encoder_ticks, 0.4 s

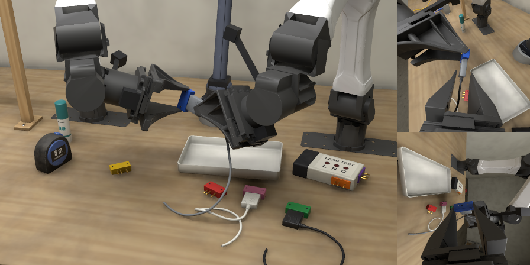R joints 28 17 97 56 22 5, 272 -7 171, -38 85 -36, -23 29 93, 39. L joints 20 5 114 52 36 78, 287 45 163, -19 -79 -58, -84 43 -32, 30. Camera 1087 266 554, -85 -25 -47, -27 96 -2
2366,2247,3152,2689,2293,2101,39,2272,2107,3341,2643,2456,2936,30

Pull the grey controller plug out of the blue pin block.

2366,2247,3152,2689,2293,2101,34,2284,2107,3351,2601,2456,2958,27
